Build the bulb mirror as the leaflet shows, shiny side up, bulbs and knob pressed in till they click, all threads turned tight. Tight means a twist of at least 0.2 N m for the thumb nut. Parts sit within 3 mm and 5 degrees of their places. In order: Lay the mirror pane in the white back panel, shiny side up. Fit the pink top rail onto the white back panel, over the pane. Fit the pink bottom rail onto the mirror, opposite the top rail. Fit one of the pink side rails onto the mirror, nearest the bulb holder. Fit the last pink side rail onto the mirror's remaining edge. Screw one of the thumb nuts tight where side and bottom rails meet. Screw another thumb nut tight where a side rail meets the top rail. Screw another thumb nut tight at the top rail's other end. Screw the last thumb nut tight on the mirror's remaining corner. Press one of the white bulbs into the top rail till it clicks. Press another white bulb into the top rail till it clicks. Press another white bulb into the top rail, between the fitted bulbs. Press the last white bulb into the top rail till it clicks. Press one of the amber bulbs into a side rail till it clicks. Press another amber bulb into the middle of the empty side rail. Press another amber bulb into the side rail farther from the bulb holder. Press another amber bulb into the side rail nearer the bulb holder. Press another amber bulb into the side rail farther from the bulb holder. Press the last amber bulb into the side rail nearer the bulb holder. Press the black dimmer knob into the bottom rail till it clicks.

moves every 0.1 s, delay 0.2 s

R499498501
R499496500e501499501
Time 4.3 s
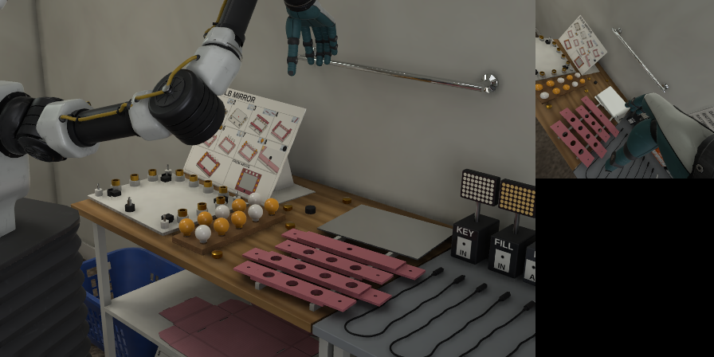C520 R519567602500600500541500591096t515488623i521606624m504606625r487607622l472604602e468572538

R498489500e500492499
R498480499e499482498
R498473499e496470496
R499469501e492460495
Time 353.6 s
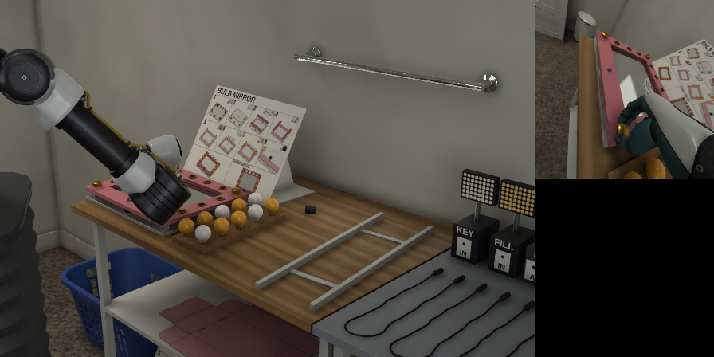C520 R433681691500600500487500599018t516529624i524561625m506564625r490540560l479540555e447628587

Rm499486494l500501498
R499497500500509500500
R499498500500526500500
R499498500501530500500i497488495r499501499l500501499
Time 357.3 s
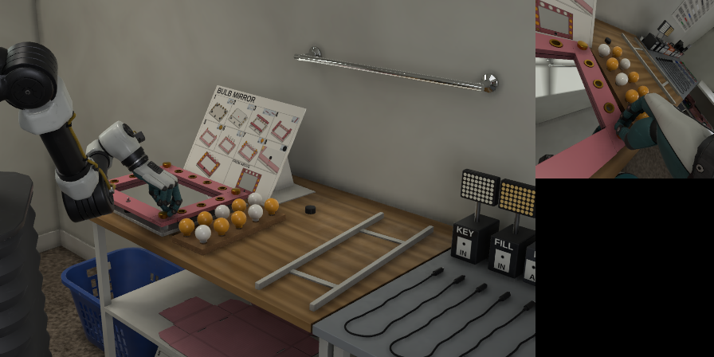C520 R434680692501600501598499482000t525545620i523554625m507562626r490543556l478542551e404640616

R495502495499498501500t493499500i500500499m499495496r500500503l500500503
R495502495499495501500t490483503i500512500m500506498r500498507l501498506
R495502495499491502500t489477504i501516501m500509499r500497508l501498507
R496502496499478501500t487472505i501514501m500509500r500498506
R497503496499460501500t486473503r500499503l500499503
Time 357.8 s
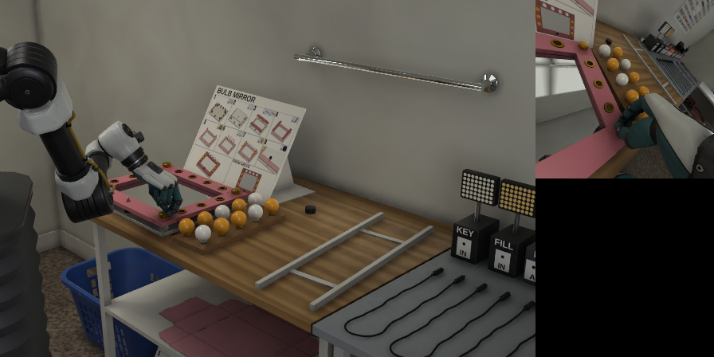C520 R434680692502600501599499484000t526545620i523558625m507564625r490542559l478541554e404641615

R500501498499447500500t493487500m500502500r500500502
R500499499500442501500t500500499
R500499500500441501500t502505500
R499498500501440500500t503506500
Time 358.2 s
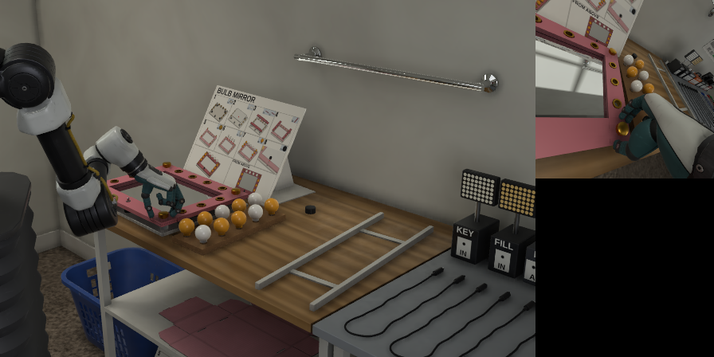C520 R433681691501600499592500540041t512515624i524571626m506572625r490540565l479539559e414645599

R498498499501440500500
R497498499500441501500
R497498499500444501500
R498498500500449501500
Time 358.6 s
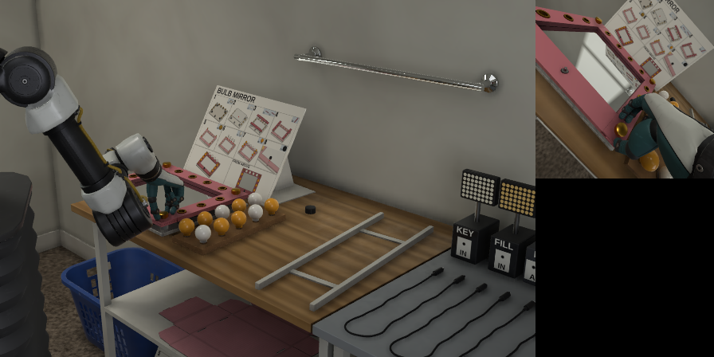C520 R434681691501600499535500594035t515521624i524572626m506572625r490540566l479539559e437637588

R498498500501455502500i500501500
R498497501501470502500
R498498500501486501500
hold
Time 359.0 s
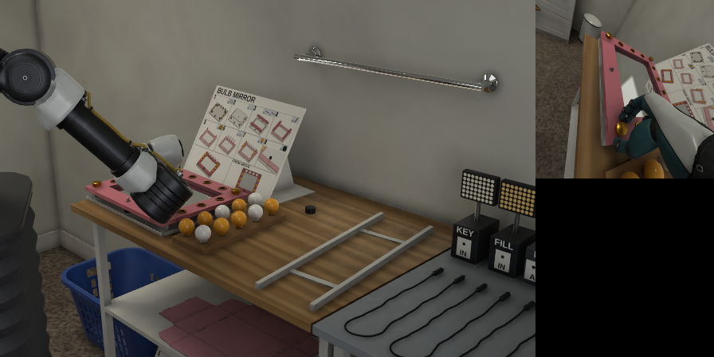C520 R434681691501600500474501597035t515522624i524571625m506572625r490540566l479539559e449626589

hold
hold
hold
hold
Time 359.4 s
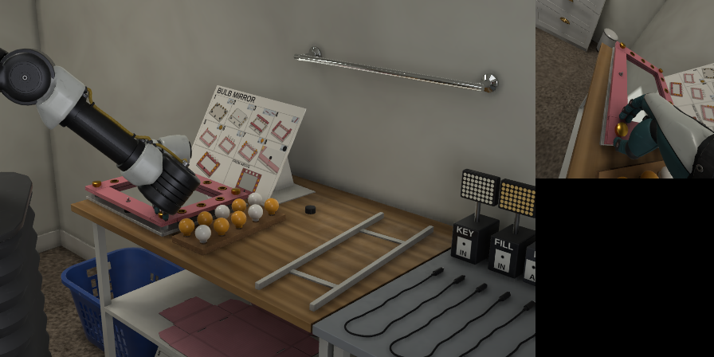C520 R433681691501600501463500593035t515522624i524571625m506572625r490540566l479539559e452624589

R500499500
hold
hold
R499498499
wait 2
R499498500
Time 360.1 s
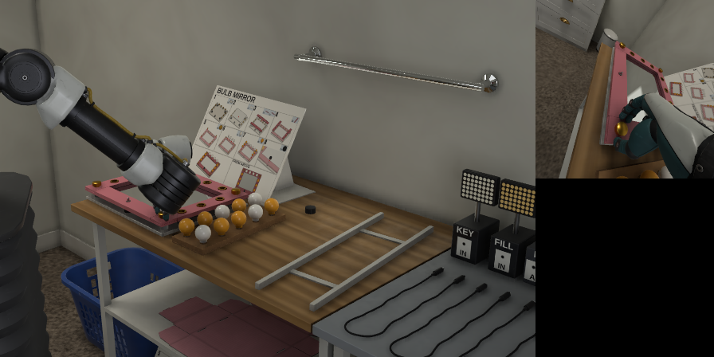C520 R434681691500600500463500593035t515522624i524571625m506572625r490540566l479539559e452623589

R499497500
hold
hold
R499499500499500500500
hold
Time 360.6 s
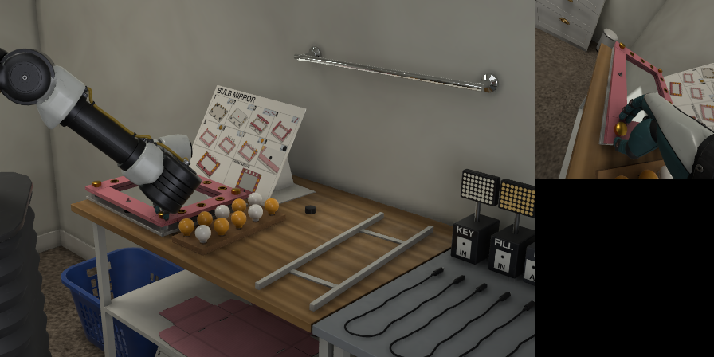C520 R434680691500600501463500593035t515522624i524571625m506572625r490540566l479539559e452623589

hold
hold
R498499499t500504500i500495500m500495500
R497499498
Rt500504500i500495500
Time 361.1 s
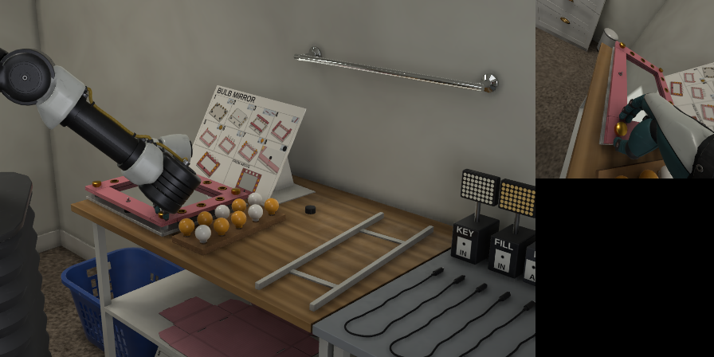C520 R433680691500600500463500593034t515522624i524571625m506571625r490540566l479539559e452623590

Rt500504500i500495500m500495500
Ri500495500
Rt500503500i500495500m500495500
Rt500499500i500494500m500501500
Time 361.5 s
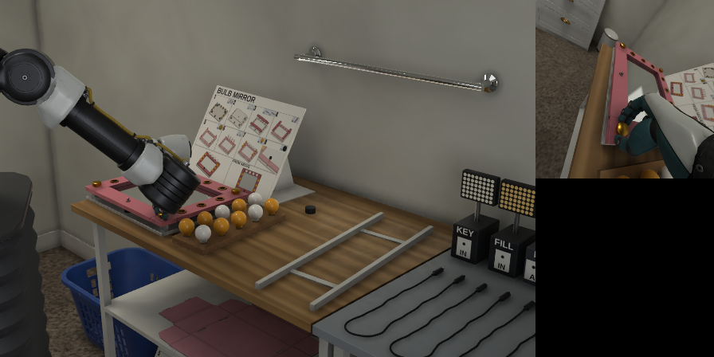C520 R433680690500600500463500593023t515527624i524564626m506566625r490540566l479539559e452623589

R500499500500501500500t500506499i499497499m500497499
R500499499500503500500t501517495i498492497m499492496r500500498l500500498
R500499499500506500500t503526491i498489495m499487495r500500497l501500497
R499498500500514500500t502520494i498490496m499490496
R499498500500521499500t502518494m500490496r500500497l501501497
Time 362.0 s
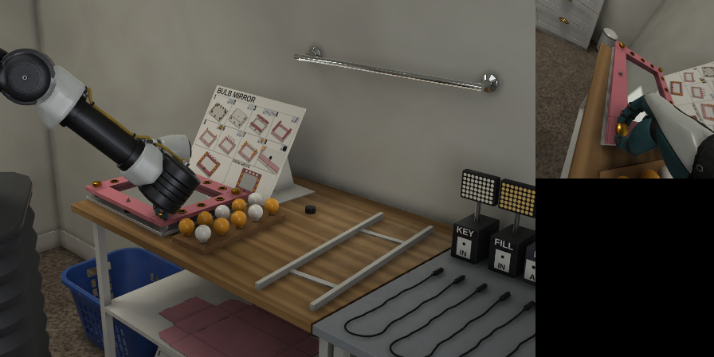C520 R433680691500600500465500593020t515528624i524562626m506565625r490540566l479539559e452624589

R499498500501517499500t502519494r500500497
Rt504522492i498489496m500488495l500500498
Rt504525491i498488496m499486494r500500497l500500498
Rt505526490i498487496m499485494l500500498
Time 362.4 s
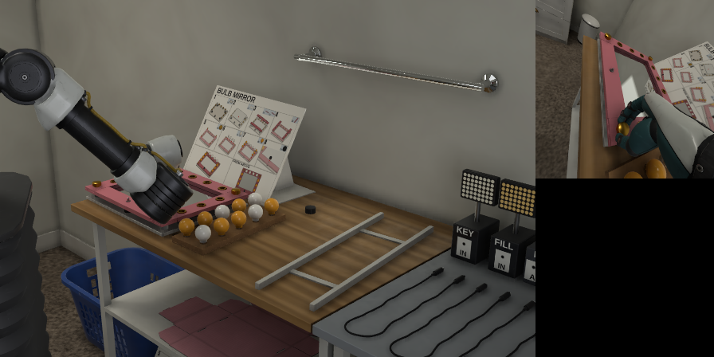C520 R433681690500600500485500599018t514530624i524561625m506565625r490540562l479540555e448628587

Rr500501497l500501498
Rl500501498
hold
Ri497488495r499501499l500501499
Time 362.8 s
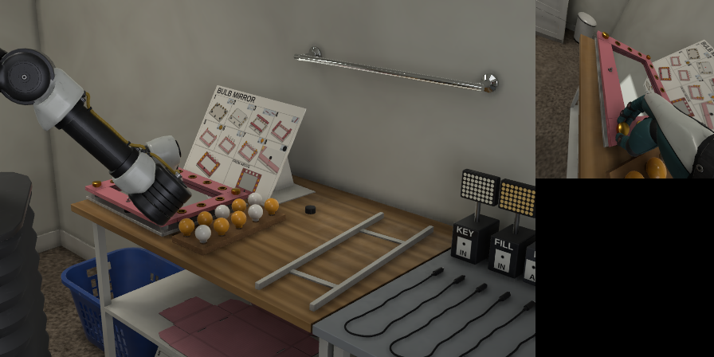C520 R433681690500600500486500599017t514530623i525560625m506564625r490540559l479540553e448628587

hold
R500497501500509500500
R500497501500526500500r500501499
R500497500500530500500
R501497500500519499500
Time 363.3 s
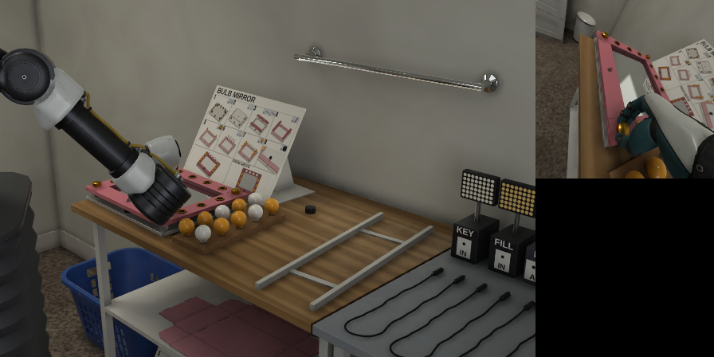C520 R433681690500600500490500599017t514530624i524560625m506564625r490542557l478541551e447629587

hold
R503498500500502499500i497490496m500483492r500501499
hold
hold
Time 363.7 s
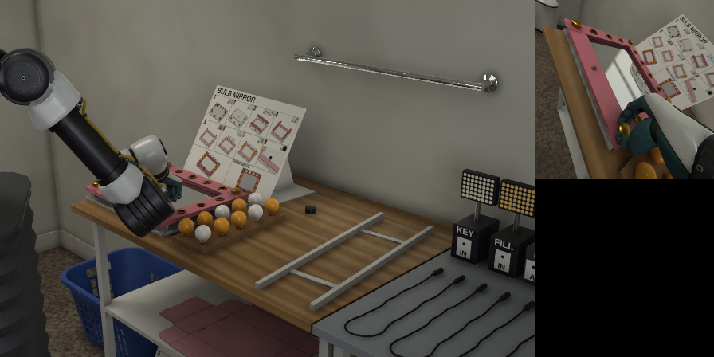C520 R432681691500600500517500599016t515531623i524558624m506565626r490542556l478541551e440635586

hold
R503497500500517499500
R502497500500532499500
R502497499500527499500
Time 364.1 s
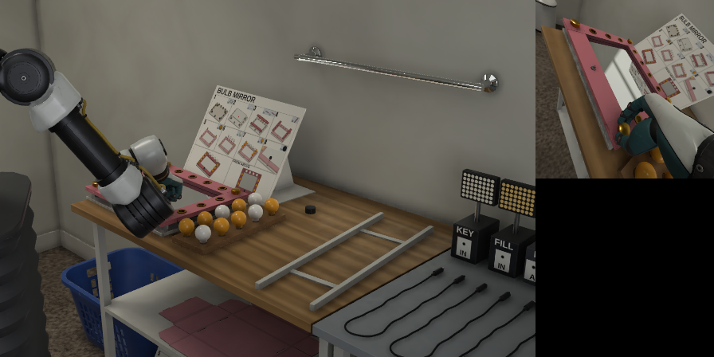C520 R432681691500600500518500598016t515531623i524559624m508565625r490543556l478541551e439635586

R503497498500513499500i499492497
Rt498519493m497482492
Rt497521492i499492498m497480491
Rt496519492i498491497m498483493
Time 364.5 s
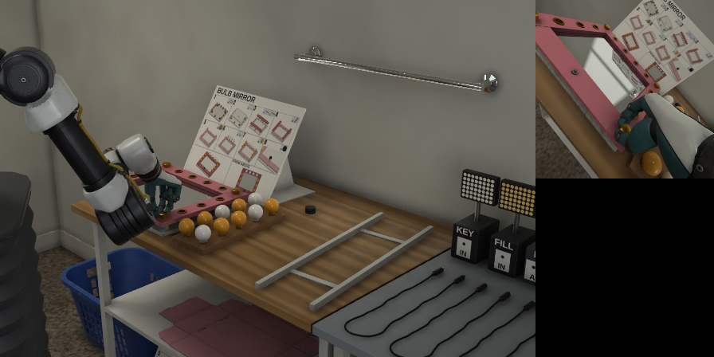C520 R432681691499600500546500589010t520535622i523556623m508565625r490543556l478541551e430640589

hold
Ri498490496m500484493
hold
hold
Rt495512495i499492497m499485494r500500501
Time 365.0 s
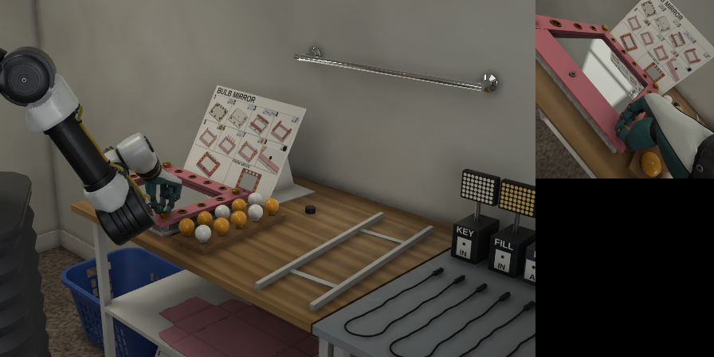C520 R432680692499600501547499588000t524544620i523554624m506563625r490543556l478541551e430640589

Rt493499500i500503500m500495497r500498503l500499501
Rt491483504i501515502m500506500r500497506l501498506
Rt491477504i501516501m500510499r500498509l501498507
Rt488473504i501516501m500510500
Rt488474503i500508500m500506500r500500504l500500504
Rt494488500l500500502
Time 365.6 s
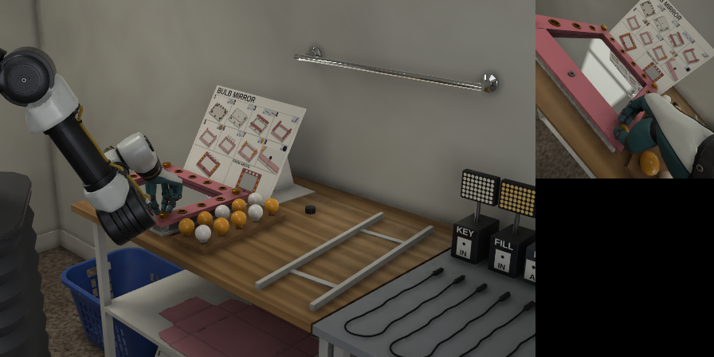C520 R433679691500600501547499588022t521532623i524568625m506570625r490540563l479539557e430640589

R498499500t500499500r500500501
Rt502505500m500499500
Rt502506500
hold
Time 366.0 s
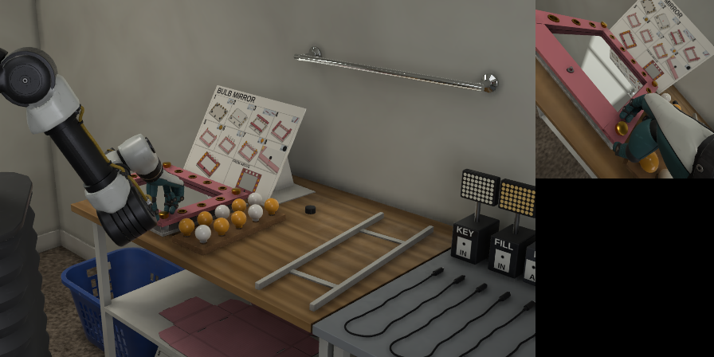C520 R433680690500600500547500588042t513517624i524573625m506574625r490540566l479539560e430640588

Rt501502500
hold
R499498500t501494500i500505500m500506500
R500492499
R502486497500503500500t500495500
R509479490500511500500
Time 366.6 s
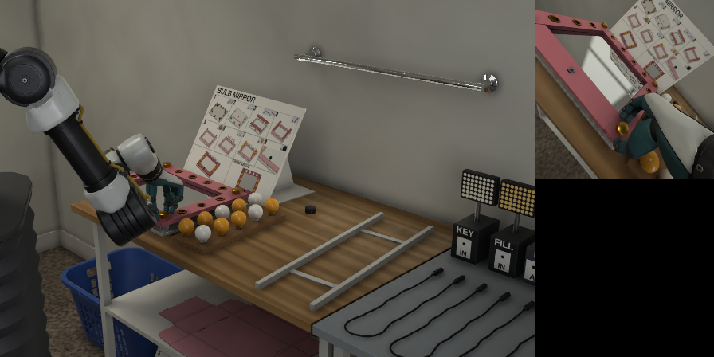C520 R433680691500600500547500588042t515518624i524576625m507575625r490540566l479539560e430640589

R517477483500521500500
R523482477500528500500
R526491474500532500500
R528497472499533500500
